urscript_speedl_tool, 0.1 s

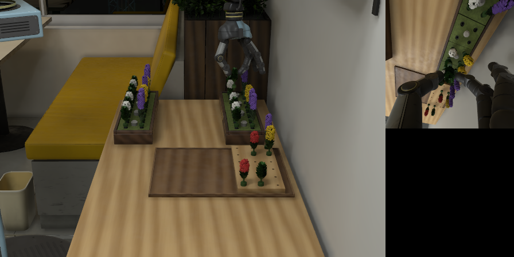R 152 557 1836, 3 99 -14, 95 1 31, 24, tips 0 -26 175, 30 96 176, 0 22 177, -30 94 176. Base. Camera 780, 0 39 92, 100 0 0

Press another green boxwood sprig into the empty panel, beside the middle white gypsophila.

speedl(in_tool([0.197, 0.061, 0.074, 0.00, 0.00, 0.00]), a=5)
rq_move(240)
set_thumb([0.000, 0.000, 0.000])
set_index([0.000, 0.000, 0.000])
set_middle([0.000, 0.000, 0.000])
set_ring([0.000, 0.000, 0.000])
set_base([0.000, 0.000, 0.00])
